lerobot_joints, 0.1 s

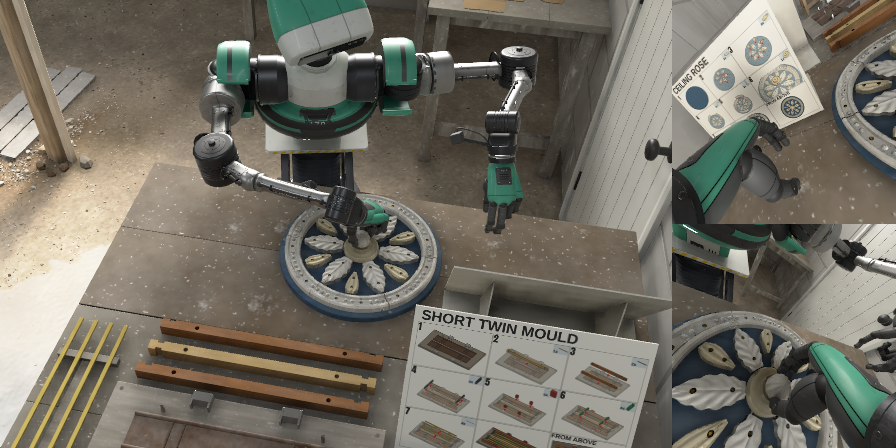R joints 102 8 -80 67 121 -90 -77, 476 90 70, 0 0 -100, -74 67 0, 33, tips 15 21 124, 23 70 125, 6 68 125, -10 40 66, -22 39 59. L joints 96 97 -68 123 83 -69 28, 470 381 112, -1 -1 -100, -100 0 1, 49, tips 15 -14 125, 24 -79 125, 6 -79 125, -10 -40 66, -21 -40 59. Torso joints 164. Base. Camera 1579 -47 1309, -68 5 -73, 5 100 1
{"right_j1.pos": 101.9, "right_j2.pos": 7.7, "right_j3.pos": -80.5, "right_j4.pos": 66.6, "right_j5.pos": 121.5, "right_j6.pos": -90.0, "right_j7.pos": -76.8, "right_grip.pos": 34, "right_thumb_x.pos": 15.2, "right_thumb_y.pos": 21.1, "right_thumb_z.pos": 124.0, "right_index_x.pos": 23.3, "right_index_y.pos": 69.8, "right_index_z.pos": 125.1, "right_middle_x.pos": 6.2, "right_middle_y.pos": 68.3, "right_middle_z.pos": 125.3, "right_ring_x.pos": -9.6, "right_ring_y.pos": 40.4, "right_ring_z.pos": 66.1, "right_little_x.pos": -21.7, "right_little_y.pos": 39.0, "right_little_z.pos": 59.4, "left_j1.pos": 95.6, "left_j2.pos": 97.2, "left_j3.pos": -67.8, "left_j4.pos": 122.5, "left_j5.pos": 82.9, "left_j6.pos": -68.6, "left_j7.pos": 27.9, "left_grip.pos": 51, "left_thumb_x.pos": 14.7, "left_thumb_y.pos": -14.4, "left_thumb_z.pos": 124.5, "left_index_x.pos": 24.2, "left_index_y.pos": -78.6, "left_index_z.pos": 125.1, "left_middle_x.pos": 6.3, "left_middle_y.pos": -79.0, "left_middle_z.pos": 125.1, "left_ring_x.pos": -10.0, "left_ring_y.pos": -40.0, "left_ring_z.pos": 65.9, "left_little_x.pos": -21.1, "left_little_y.pos": -39.6, "left_little_z.pos": 59.4, "t1.pos": 164.4, "forward.pos": 0.0, "left.pos": 0.0, "turn_left.pos": 0.0}

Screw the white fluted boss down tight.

{"right_j1.pos": 101.6, "right_j2.pos": 12.4, "right_j3.pos": -80.7, "right_j4.pos": 73.5, "right_j5.pos": 119.9, "right_j6.pos": -82.8, "right_j7.pos": -66.6, "right_grip.pos": 16, "right_thumb_x.pos": 16.2, "right_thumb_y.pos": 42.2, "right_thumb_z.pos": 119.1, "right_index_x.pos": 22.4, "right_index_y.pos": 60.7, "right_index_z.pos": 123.1, "right_middle_x.pos": 6.3, "right_middle_y.pos": 58.3, "right_middle_z.pos": 121.4, "right_ring_x.pos": -9.6, "right_ring_y.pos": 40.4, "right_ring_z.pos": 63.6, "right_little_x.pos": -20.7, "right_little_y.pos": 39.0, "right_little_z.pos": 57.4, "left_j1.pos": 95.7, "left_j2.pos": 97.2, "left_j3.pos": -67.7, "left_j4.pos": 122.6, "left_j5.pos": 82.9, "left_j6.pos": -68.7, "left_j7.pos": 27.9, "left_grip.pos": 52, "left_thumb_x.pos": 14.8, "left_thumb_y.pos": -14.5, "left_thumb_z.pos": 124.5, "left_index_x.pos": 24.2, "left_index_y.pos": -78.8, "left_index_z.pos": 125.1, "left_middle_x.pos": 6.3, "left_middle_y.pos": -79.1, "left_middle_z.pos": 125.1, "left_ring_x.pos": -10.0, "left_ring_y.pos": -40.0, "left_ring_z.pos": 66.0, "left_little_x.pos": -20.8, "left_little_y.pos": -39.6, "left_little_z.pos": 59.5, "t1.pos": 164.1, "forward.pos": 0.0, "left.pos": 0.0, "turn_left.pos": 0.0}
